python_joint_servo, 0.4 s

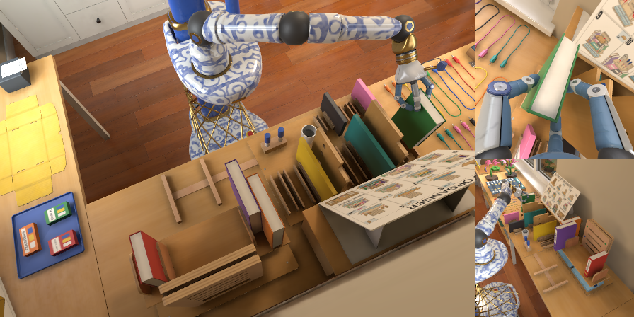R joints -36 68 52 54 81 -71 2, 586 521 220, 75 0 -67, 1 -100 1, 29, tips 0 -34 146, 13 11 143, -13 10 142. Torso joints 520. Base. Camera 929 -170 1129, -42 9 -90, 39 92 -9
arm.servo_j([-0.635, 1.194, 0.909, 0.936, 1.409, -1.242, 0.031])
arm.gripper.move(0.029)
arm.move_thumb(0.000, -0.034, 0.146)
arm.move_index(0.013, 0.011, 0.143)
arm.move_middle(-0.013, 0.010, 0.142)
torso.move(0.520)
base.move(0.000, 0.000, 0.000)

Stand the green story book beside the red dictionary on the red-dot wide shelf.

arm.servo_j([-0.622, 1.195, 0.950, 0.943, 1.377, -1.265, 0.028])
arm.gripper.move(0.014)
arm.move_thumb(0.000, -0.008, 0.136)
arm.move_index(0.014, -0.007, 0.138)
arm.move_middle(-0.014, -0.007, 0.138)
torso.move(0.519)
